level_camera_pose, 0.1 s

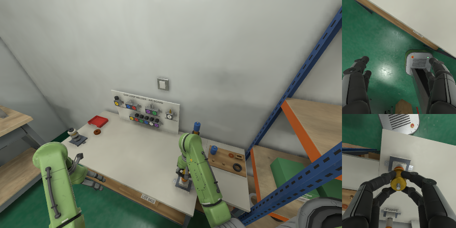R 79 657 316, 0 100 0, -99 0 15, 9, tips 20 -13 145, 18 12 145, -18 10 146, -18 -12 145. L -394 609 230, 0 100 0, 99 0 12, 126, tips 18 74 147, 18 -74 147, -18 -74 147, -18 74 147. Base. Camera 806, 0 62 78, 100 0 0
R520664329500600500401500515009t500500500i500500500m500500500r500500500 L401652308500600500599500512126t500500500i500500500m500500500r500500500 B500500500

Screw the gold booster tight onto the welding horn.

R520664329500600500418500557000t499517492i500475486m500475486r500525487 L401652307500600500599500512126
